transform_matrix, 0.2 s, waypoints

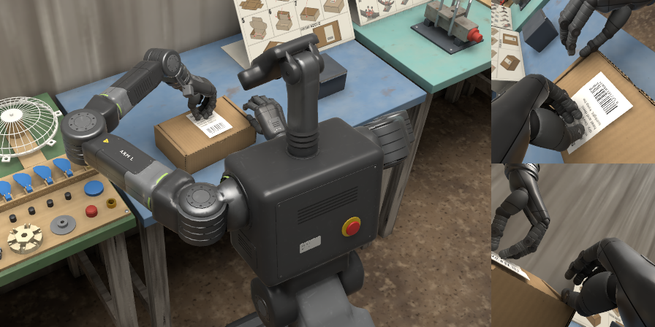R 460 -119 97, 91 0 -42, 42 0 91, 12, tips 15 35 124, 21 62 125, 4 62 125, -13 63 122, -28 65 109. L 518 -4 90, 1 3 -100, -3 100 2, 7, tips 15 -36 124, 20 -57 125, 4 -59 126, -12 -58 122, -27 -60 109. Base. Camera -693 582 1211, 62 -37 -69, -49 -87 3
right matrix: -0.004 0.423 0.906 0.460 1.000 -0.001 0.005 -0.119 0.003 0.906 -0.423 0.097; gripper: 0.012; thumb: 0.015 0.035 0.124; index: 0.021 0.062 0.125; middle: 0.004 0.062 0.125; ring: -0.013 0.063 0.122; little: -0.028 0.065 0.109
left matrix: -0.999 -0.031 0.008 0.518 -0.031 0.999 0.025 -0.004 -0.009 0.025 -1.000 0.090; gripper: 0.007; thumb: 0.015 -0.036 0.124; index: 0.020 -0.057 0.125; middle: 0.004 -0.059 0.126; ring: -0.012 -0.058 0.122; little: -0.027 -0.060 0.109
base: 0.000 0.000 0.000

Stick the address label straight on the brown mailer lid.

right matrix: -0.003 0.425 0.905 0.461 1.000 0.000 0.004 -0.118 0.002 0.905 -0.425 0.094; gripper: 0.023; thumb: 0.016 0.024 0.126
left matrix: -0.999 -0.039 0.000 0.495 -0.039 0.999 0.026 -0.005 -0.001 0.026 -1.000 0.084; gripper: 0.008; index: 0.021 -0.060 0.126
base: 0.000 -0.001 0.000
